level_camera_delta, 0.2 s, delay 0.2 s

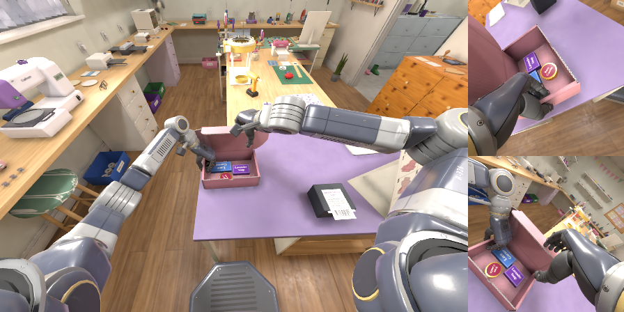R 34 375 416, -9 98 19, -40 -21 89, 60, tips 15 9 125, 22 84 125, 4 84 125, -13 86 122, -28 87 109. L -131 584 420, -16 97 -15, -98 -17 -7, 4, tips 16 -35 124, 22 -53 125, 4 -54 124, -12 -55 121, -27 -52 109. Base. Head -3 49. Camera 1428, 0 76 65, 100 0 0

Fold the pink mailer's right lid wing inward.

R546473517491504519488t500510499i499494500m500497500r500496500l500497500 L499504500500499500496t506459476i497521489m501511494r501504498l502503499 B500500500
